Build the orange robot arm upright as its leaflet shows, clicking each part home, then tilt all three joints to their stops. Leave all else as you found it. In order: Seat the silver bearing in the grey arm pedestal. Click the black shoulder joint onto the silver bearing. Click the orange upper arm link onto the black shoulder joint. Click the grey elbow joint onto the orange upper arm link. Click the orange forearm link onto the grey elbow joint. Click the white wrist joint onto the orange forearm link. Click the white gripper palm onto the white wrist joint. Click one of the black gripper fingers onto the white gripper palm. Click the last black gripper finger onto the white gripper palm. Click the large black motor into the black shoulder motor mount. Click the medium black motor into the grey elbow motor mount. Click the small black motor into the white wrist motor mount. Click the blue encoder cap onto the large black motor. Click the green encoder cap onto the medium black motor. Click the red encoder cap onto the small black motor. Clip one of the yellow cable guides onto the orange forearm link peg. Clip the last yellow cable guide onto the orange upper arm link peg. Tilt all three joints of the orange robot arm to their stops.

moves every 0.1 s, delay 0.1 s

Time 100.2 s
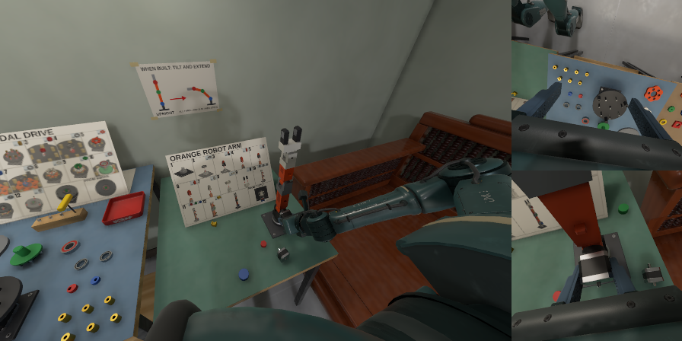C538 R529637353475573564593499537042e604554313 L385563252500600500408500462110e385509177 E478538

R499499501
R499499500
R499499500
hold
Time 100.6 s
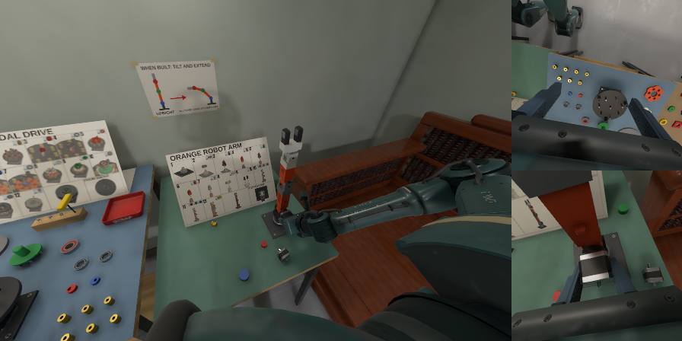C538 R530636352475572564593499537042e605554312 L385563252500600500408499462110e385509177 E478538

hold
R499500500501500500511
hold
hold
hold
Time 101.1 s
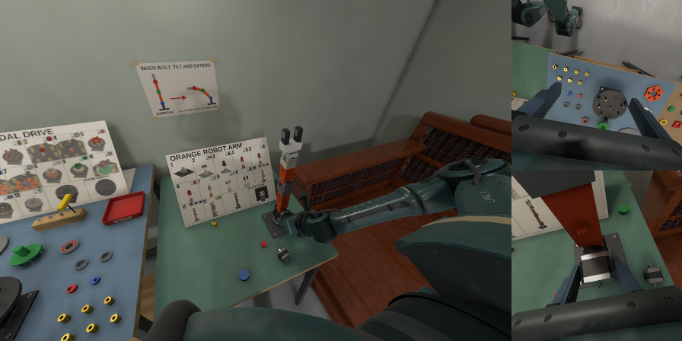C538 R530636353475572564593499537053e605554312 L385563252500600500408500462110e385509177 E478538

R504500492
R509500478
R513500466498503502500
R515501460495508506500
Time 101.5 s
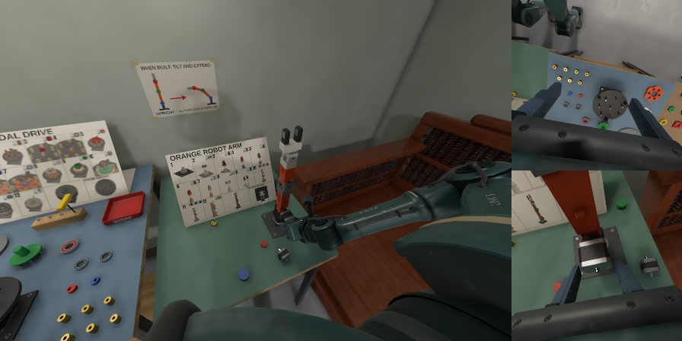C538 R532636346475572565593500537053e607554310 L385563252500600500408500462110e385509177 E478538

R511502466491515510500
R502503481487522514500
R496503493485527516500
R494503495484529516500
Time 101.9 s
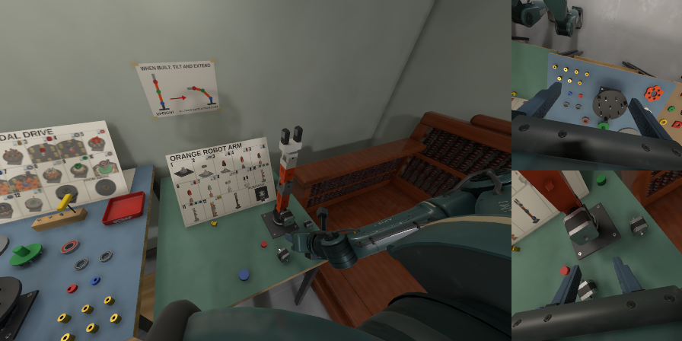C538 R535637334479578559598520509053e611555306 L385563252500600500408500462110e385509177 E478538

R495502495485529515500
R495501495486529514500e493501508
R494501495485530513500
R494501496486530513500
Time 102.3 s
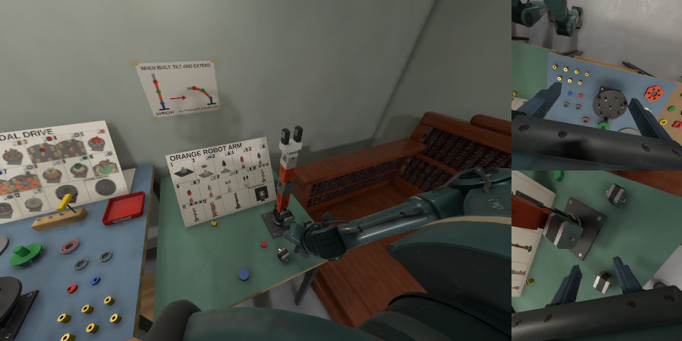C538 R533638332485586549583538459053e608556308 L385563252500600500408499462110e385509177 E478538

R495501495487531512500
R495501495487532511500
R494501495487532510500
R494501495488533509500
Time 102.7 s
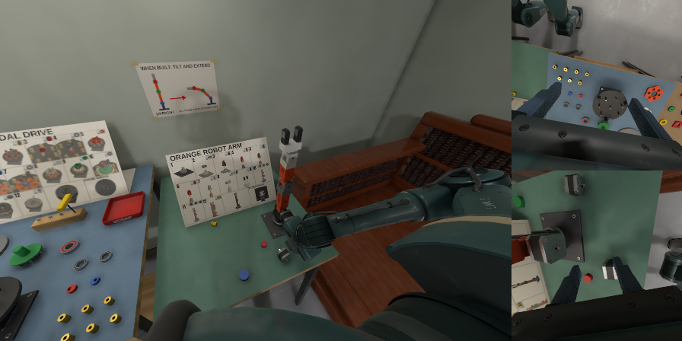C538 R530638330490592537546537419053e605558311 L385563252500600500408499462110e385509177 E478538

R495501495488533508500
R495501495488533507500
R495501495489533505503e491503507
R495502496489534505500
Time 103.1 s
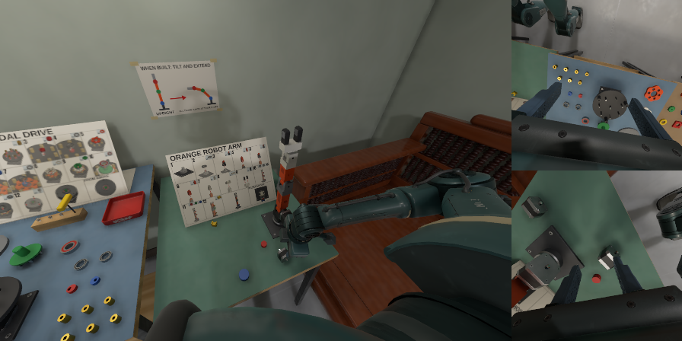C538 R528639327495597523495523403053e602561313 L385563252500600500408499462110e385509177 E478538

R496503496490534504500
R497505496490535502500
R497506496490535501500
R498506496491535501500
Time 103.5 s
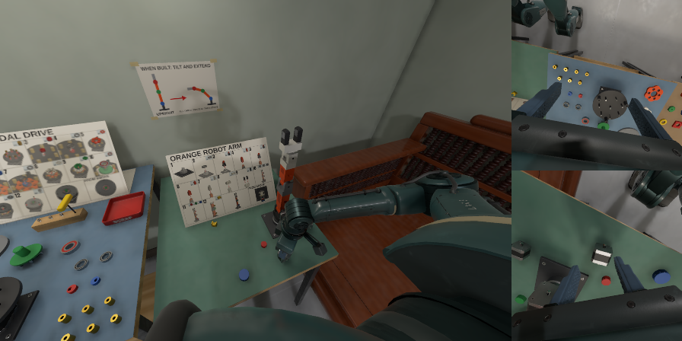C538 R526641326499600509444507417056e598564315 L385563252500600500408500462110e385509177 E478538

R499505497493530500500
R498504498494522500500
R499503499496514500500
hold
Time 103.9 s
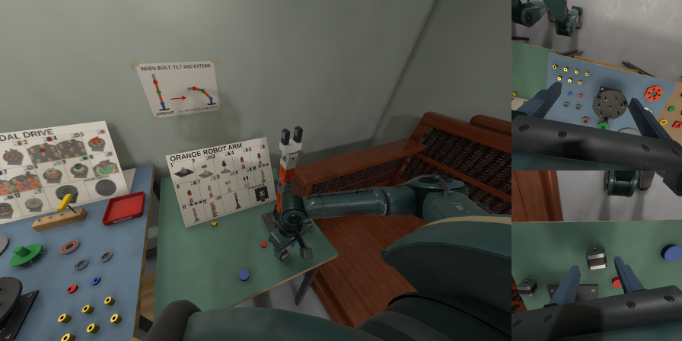C538 R525643325501600499416500446056e596567315 L385563252500600500408500462110e385509177 E478538

hold
hold
R500509500e498500502
R500519500501501500500
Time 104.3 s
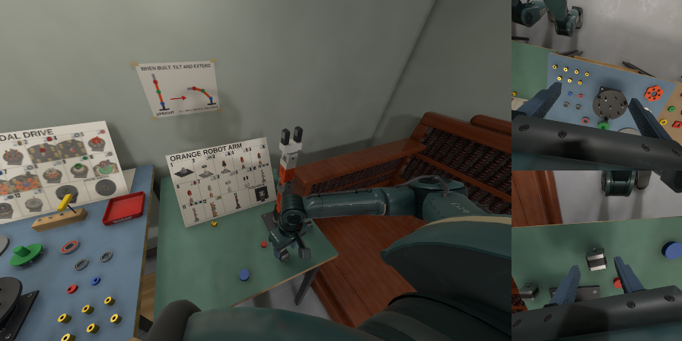C538 R525643324501600498415500448056e596567315 L385563252500600500408500462110e385509177 E478538

R499522500
R500521500501501501500
R500516500
R500510500500500500460
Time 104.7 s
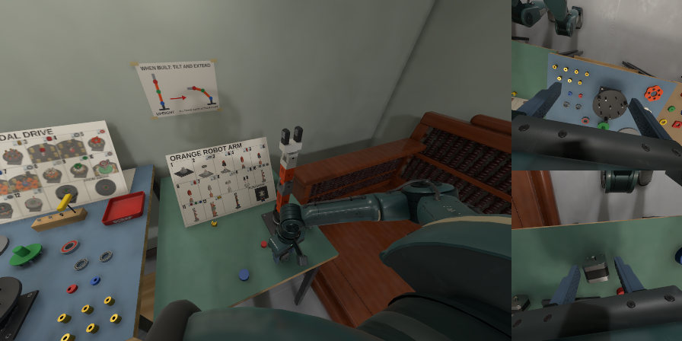C538 R526652324501600500414500449056e594570315 L385563252500600500408500462110e385509177 E478538

R500504500500500500460
R500501500500500500460
R501500500500500500460
R500500500500500500462
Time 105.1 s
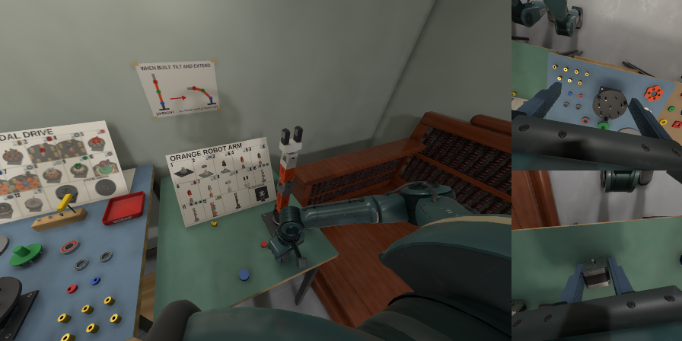C538 R525654324501600499414500449035e594571315 L385563252500600500408500462110e385509177 E478538

hold
R500498500
R500486500
R500472502500500502500
R500462505496501510500
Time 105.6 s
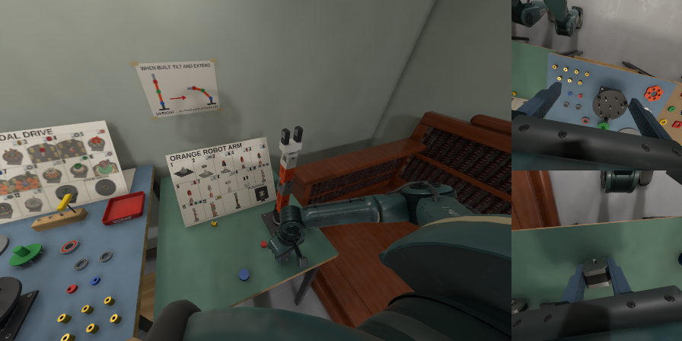C538 R526652324501600500414500449035e595570315 L385563252500600500408499462110e385509177 E478538

R501460508491502519500
R501464509487502525500
R502467511486502529500
R502468512486503530500
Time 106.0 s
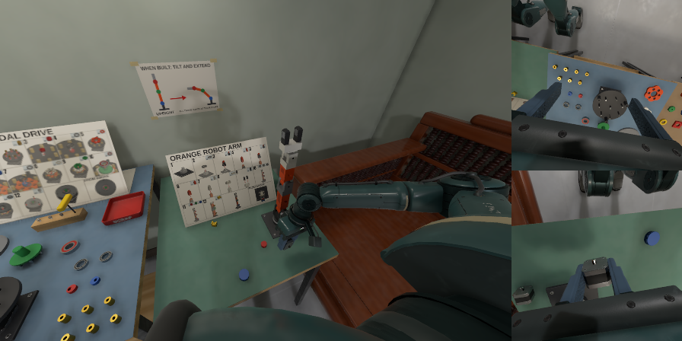C538 R526636327476596488416473453035e606560309 L385563252500600500408500462110e385509177 E478538

R502467513486503530500
R503466513486502530500
R503465513486502530500
R503465513485503529500
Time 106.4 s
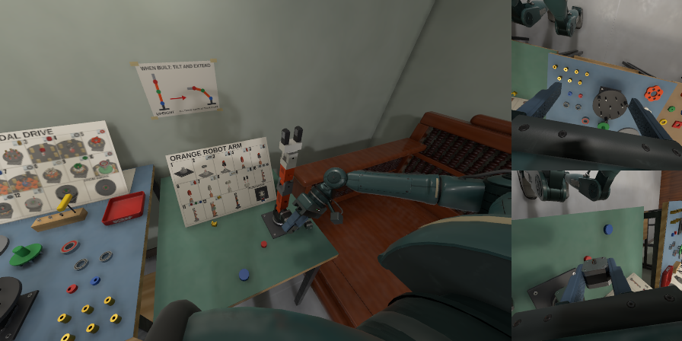C538 R527621333436571472437430467035e614554302 L385563252500600500408500462110e385509177 E478538

R503466514486503529500
R502470514488502527500
R502473515489501524500
R501477514490501520500e490523503
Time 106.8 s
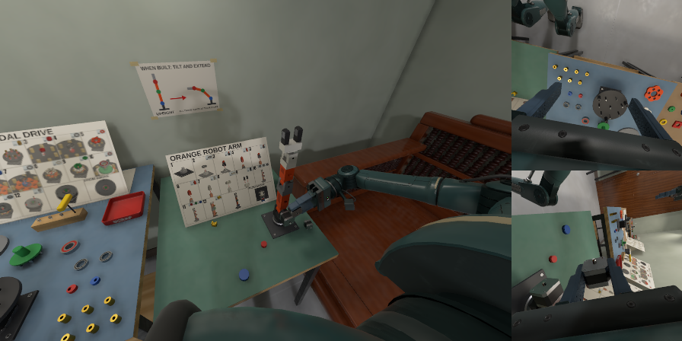C538 R529606339412531465472405486035e613558301 L385563252500600500408500462110e385509177 E478538

R500482512491501516500e490529498
R500488510493500513500e489528498
R500494507497500507500e492517500
R499498504e496508500
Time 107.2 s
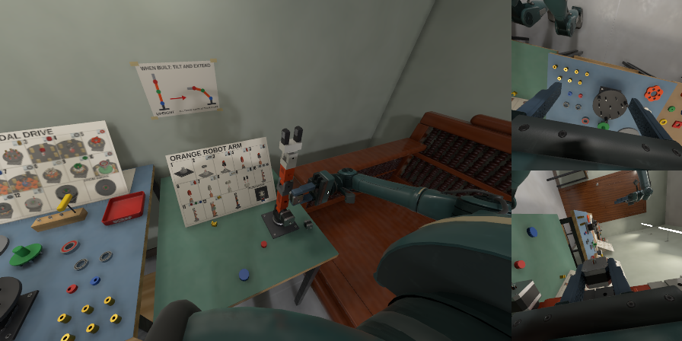C538 R529598345407502463498400499035e608569302 L385563252500600500408500462110e385509177 E478538

hold
hold
hold
hold
R498500502499500500500
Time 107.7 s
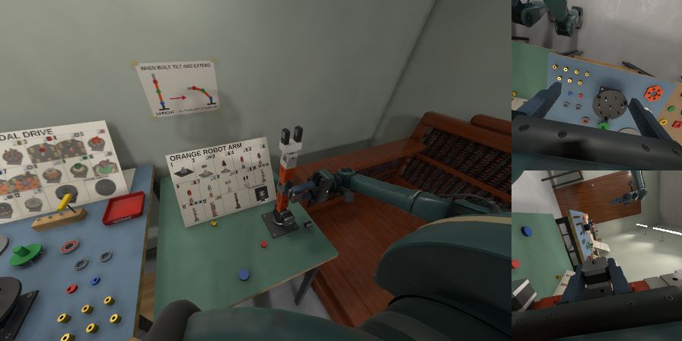C538 R529598346407501463499400499035e607571302 L385563252500600500408500462110e385509177 E478538

R497500504499501499500
R497500504e497506499
R498500503e496508499
R498500505e494508501
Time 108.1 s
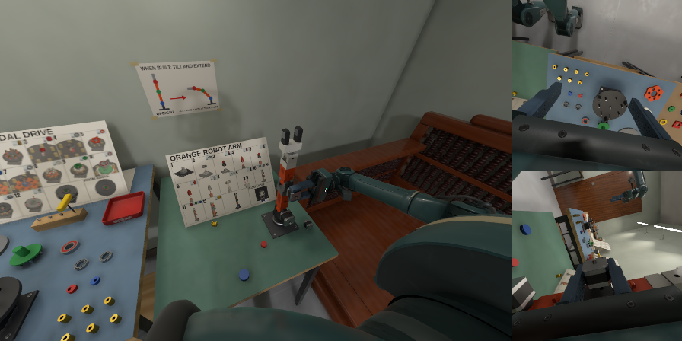C538 R528598347407501464498400500035e606572302 L385563252500600500408499462110e385509177 E478538

R497499508e493508503
R497500508e492508504
R496500508e491508505
R496500510e490507505
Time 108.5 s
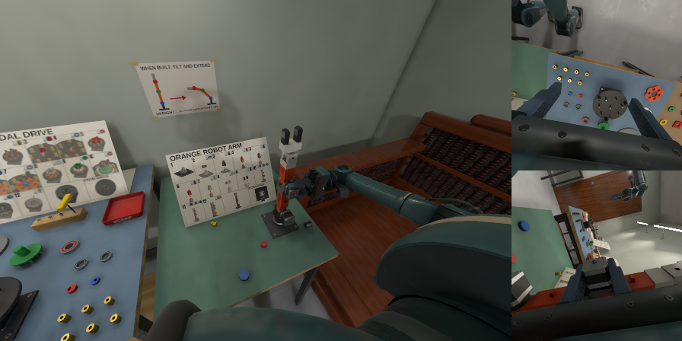C538 R526598350407501464499400500035e603576303 L385563252500600500408500462110e385509177 E478538

R496500510e489507506
R495500512e490507505
R495501512e492506504
R496501512
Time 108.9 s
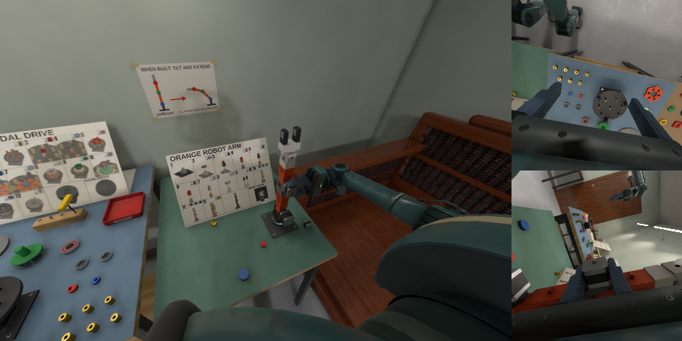C538 R525598353407501462499400501035e599579305 L385563252499600500408499462110e385509178 E478538

R496501511
R498501505e501503496
R500501499e505505491
R501501498e504504493
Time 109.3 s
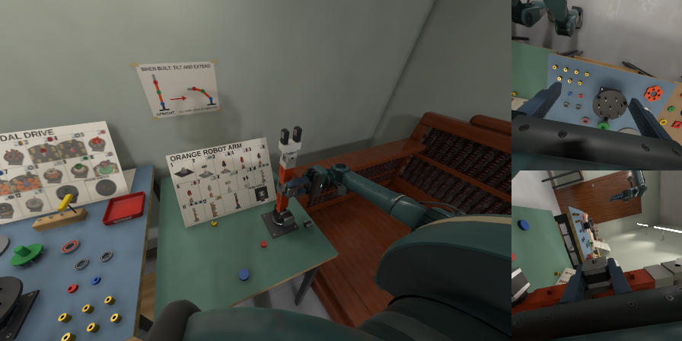C538 R526598352407501462499400500035e600580304 L385563252500600500408500462110e385509177 E478538

Re503501496
hold
hold
R500501500500501500511
hold
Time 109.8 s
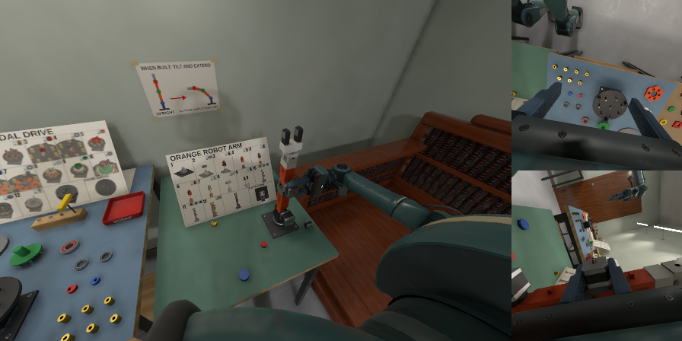C538 R526598351407501463499400500035e600581302 L385563252500600500408500462110e385509177 E478538

hold
hold
R503500492
R508500479e515502480
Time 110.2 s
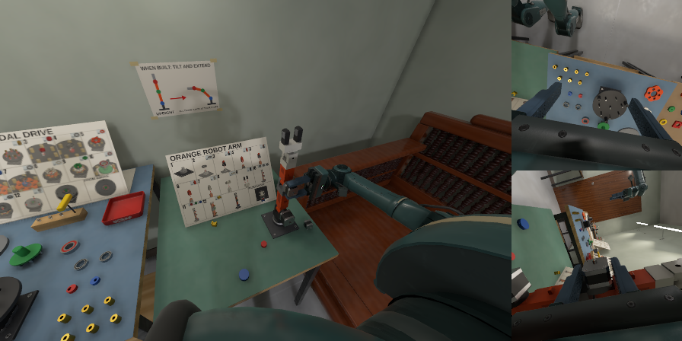C538 R526598351407501464499400500046e600581302 L385563252500600500408500462110e385509177 E478538

R513502469504500500500e518505470
R517506466511499499500e520502467
R516511475519498498500e514500476
R511515490527496498500
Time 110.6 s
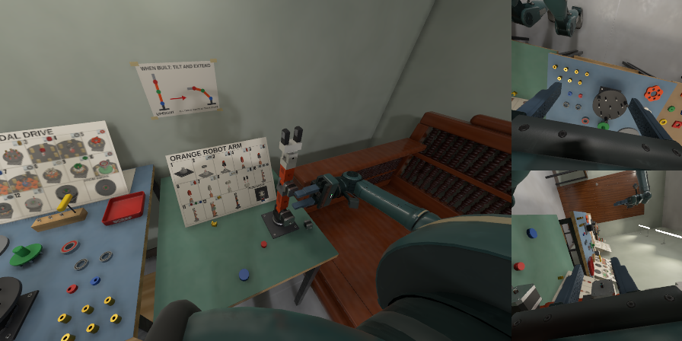C538 R531599339407505464498400492046e608581291 L385563252500600500408500462110e385509177 E478538

R507517502532493498495
R506517506532491498500
R507517507532489497500
R507517507532488497500
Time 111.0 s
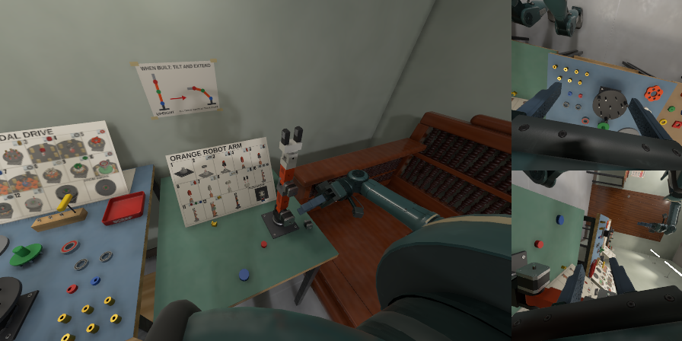C538 R535606338411524462498414449041e609582289 L385563252500600500408500462110e385509177 E478538

R507517507530487497500
R507516507530486497500
R507516507530485497500
R508517507529484497500e501495504
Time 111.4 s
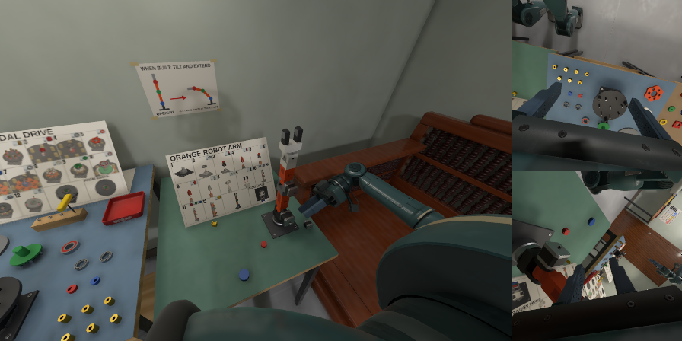C538 R539614341420547461510447416041e607582292 L385563252500600500408500462110e385509177 E478538

R509517507528482496500
R509516508527480496500
R508516508526479496500
R508516507525478495500
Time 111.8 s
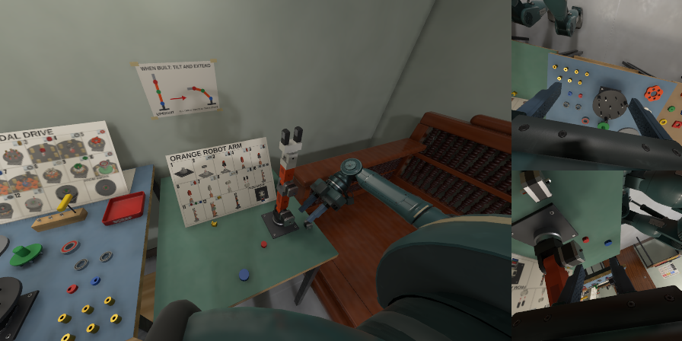C538 R542621344434566466533485407041e607581294 L385563252500600500408499462110e385509177 E478538

R509516507523477495500
R509515508522476494500
R509515508521475493500
R509515508520474493500
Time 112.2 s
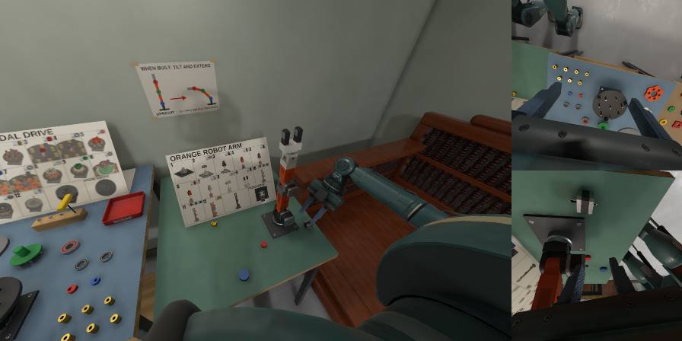C538 R546628347451582472565513425041e606580296 L385563252500600500408499462110e385509177 E478538

R509515508518473493500
R509515507517473492500
R508515507516473491500
R508515508515471491500
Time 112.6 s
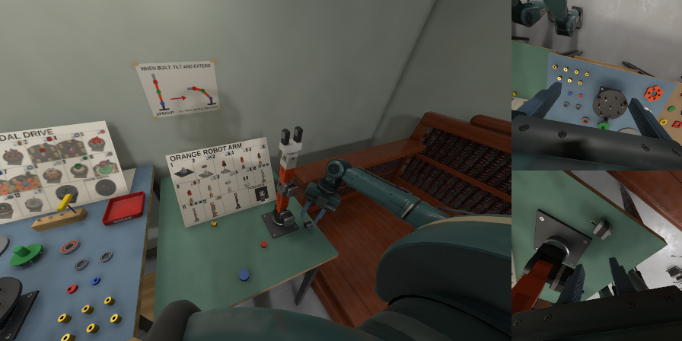C538 R550635351471594481591520463041e605579298 L385563252500600500408499462110e385509177 E478538

R508515507513471490500
R507515506512471489500
R505513505509474490500
R504509504506481492500
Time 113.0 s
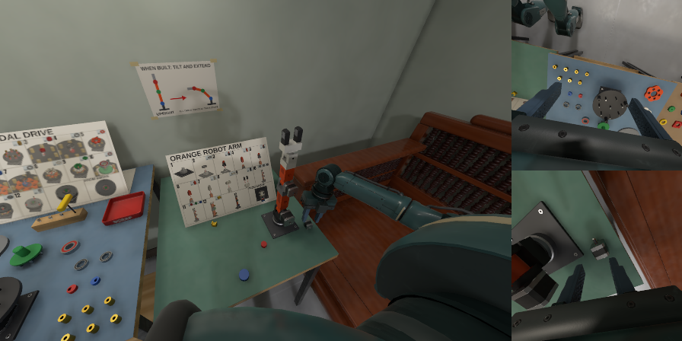C538 R554642354492599493599508510041e604579300 L385563252500600500408499462110e385509177 E478538

R503505503504489495500
hold
R500501500500499500500
hold
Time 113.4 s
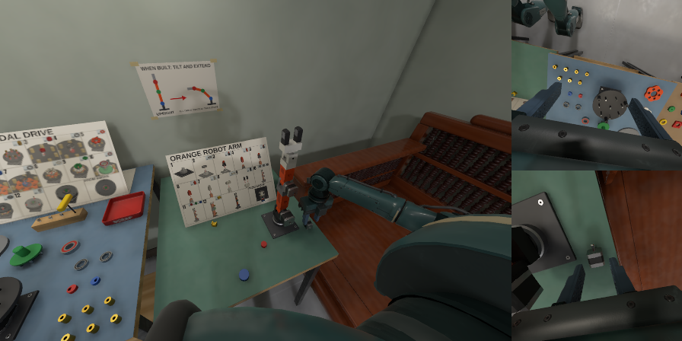C538 R555645355501600498596499529041e603579300 L385563252500600500408500462110e385509177 E478538

hold
R499514500501500501500
R499526500
R500524500
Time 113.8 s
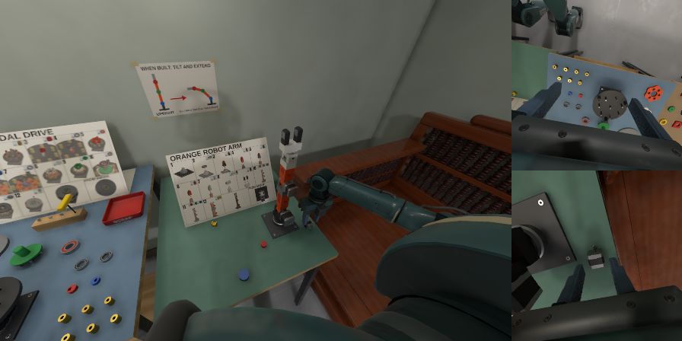C538 R555647355501600499595500530041e603580300 L385563252500600500408500462110e385509177 E478538

R500513501501500500460
R499506500
hold
hold
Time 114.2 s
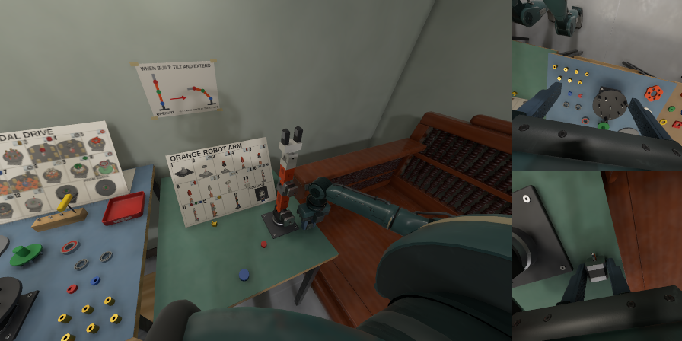C538 R555654355500600499595500530029e601583299 L385563252500600500408500462110e385509177 E478538

R500498500
R500486500
R500471499500500502500
R497457494496500509500
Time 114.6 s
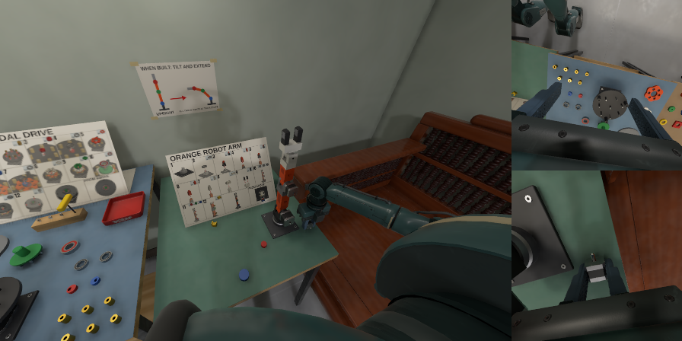C538 R555652355500600499595500530028e602582299 L385563252500600500408499462110e385509177 E478538

R494449488493500517500
R490445484490499525500
R486444482488498530500
R483443484488498532500
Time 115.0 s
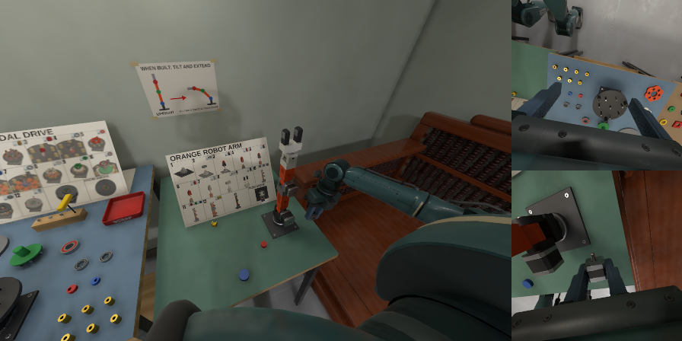C538 R552631351477597491592525529028e611571297 L385563252500600500408500462110e385509177 E478538

R481441486488498532500e510490491
R481440487488499532500e505499492
R480439488488499533500
R480439490489499533500e492524495
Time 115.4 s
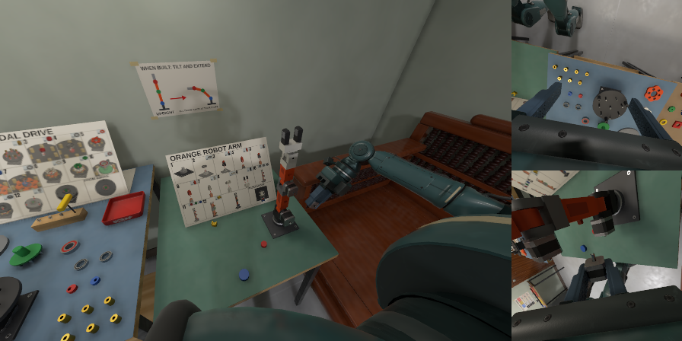C538 R544605344436573475569569523028e616566293 L385563252500600500408500462110e385509177 E478538

R481441492489499532500e482541496
R481445496488499532500e472546501
R481450502489499532500e465543506
R482466509491499525500e464535511
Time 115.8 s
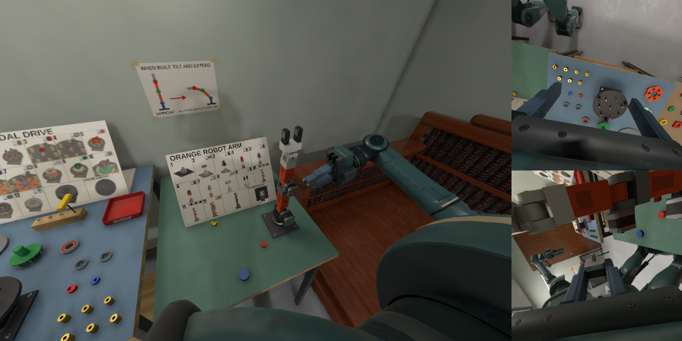C538 R535579341411530465528596509028e609580292 L385563252500600500408500462110e385509177 E478538

R485483514494500518500e466527513
R490494512497500510500e478515509
R496498506e491504505
R499500502
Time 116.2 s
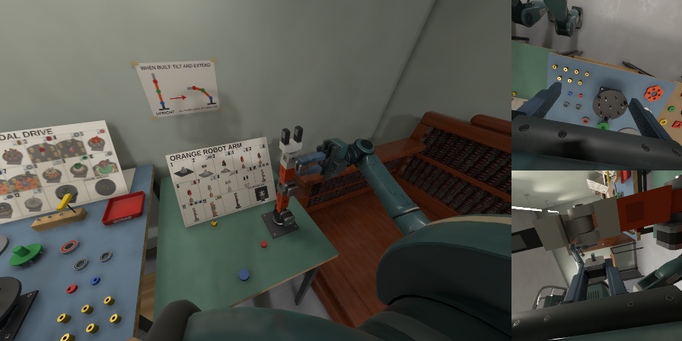C538 R529569346407500463500600500028e596591296 L385563252500600500408500462110e385509177 E478538

hold
R500500500
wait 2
R499499503
R498499505499501500500
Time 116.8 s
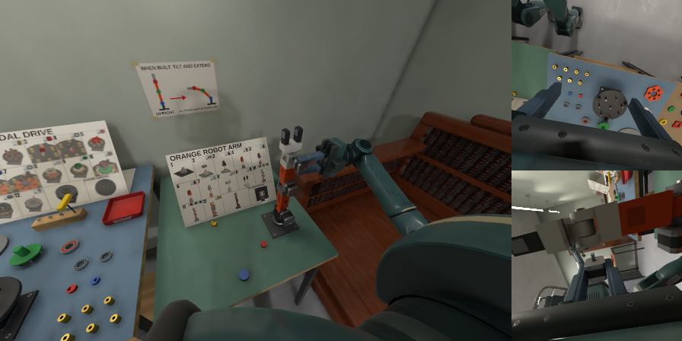C538 R529569346407500463500600500028e595591296 L385563252500600500408500462110e385509177 E478538

R497500504
R498500504
R498500506
R497500507
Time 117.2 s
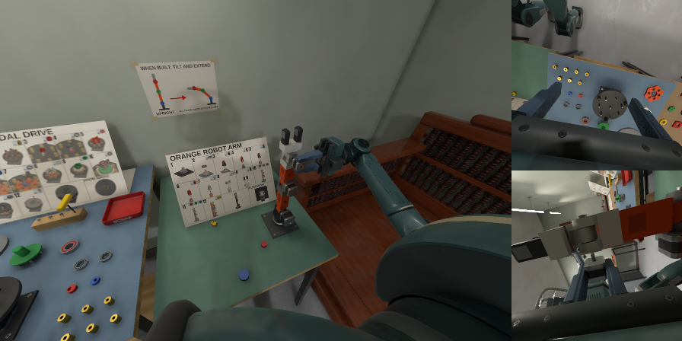C538 R528569348407500464500600499028e594591298 L385563252500600500408500462110e385509177 E478538

R496500508
R497500509
R496500510
R496499510
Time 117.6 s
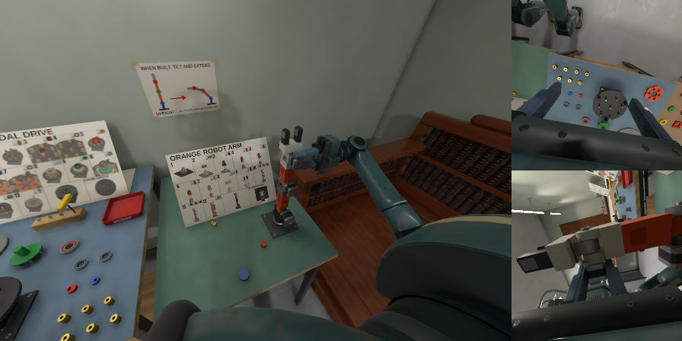C538 R527569352407500464500600499028e592590301 L385563252500600500408500462110e385509177 E478538

R496499511
R496500511
R496500510
R497500509
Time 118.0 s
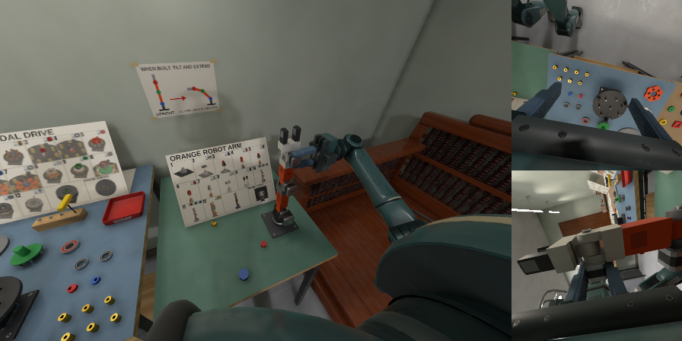C538 R526569354408500462501600499028e590590304 L385563252499600500408500462110e385509177 E478538

R499500503
R501500498
R501500498
hold
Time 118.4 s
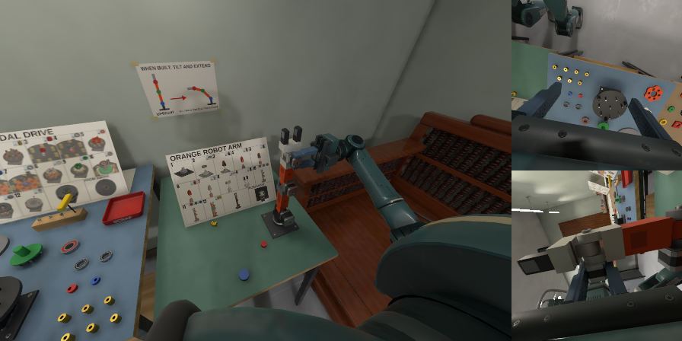C538 R526569352407500463500600500028e591590302 L385563252500600500408500462110e385509177 E478538

hold
hold
R500500500499502500500
R500500500500501500512
hold
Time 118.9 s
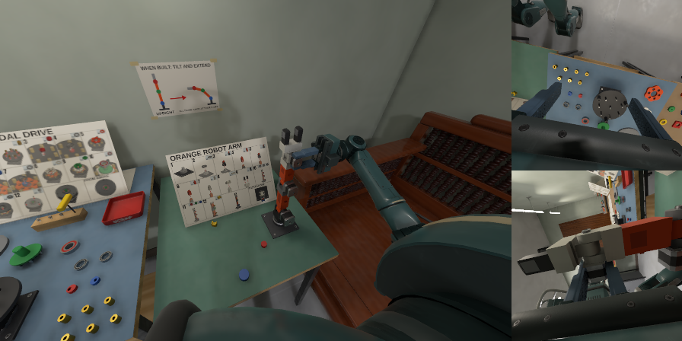C538 R526569352407500464500600500028e591590301 L385563252500600500408500462110e385509177 E478538

hold
hold
R501500498
R505500486e512501487
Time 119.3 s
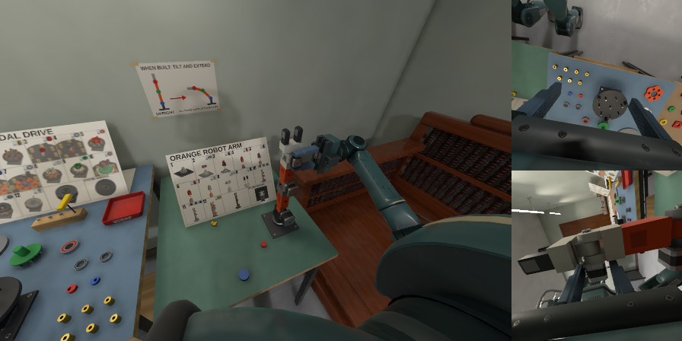C538 R526569352407500464500600500040e591590301 L385563252500600500408500462110e385509177 E478538

R510501473499500499500
R514504460498500497500
R513510452497500493500
R505521451494500484500e529493458
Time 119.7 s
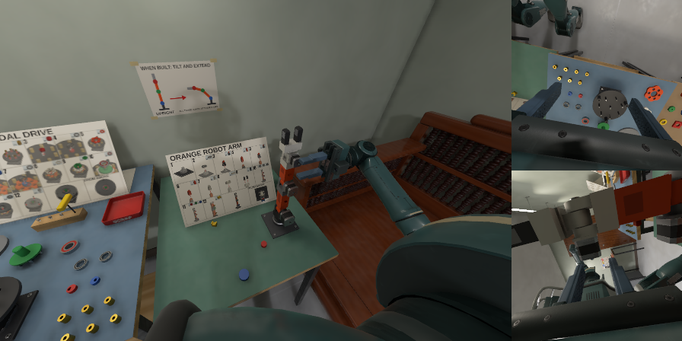C538 R530570341407501464502600498040e599592291 L385563252500600500408500462110e385509177 E478538

R496532454490501476500e529485465
R486541464488503473500e523484477
R478546475489506472500e516484491
R472548483490508472500
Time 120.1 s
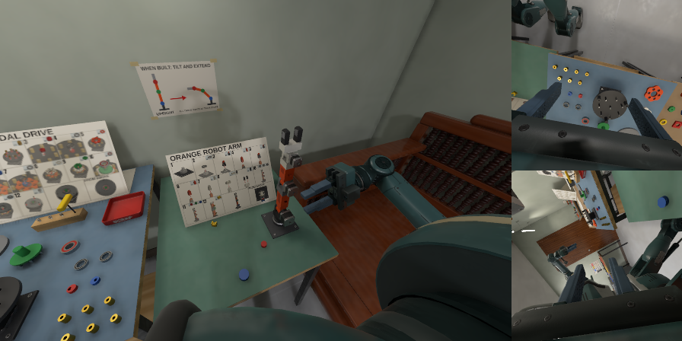C538 R529583322410526465533593484040e610587276 L385563252500600500408500462110e385509177 E478538

R470547490491509473514
R468547494492509473500
R468546496493510474500
R469546496493511474500
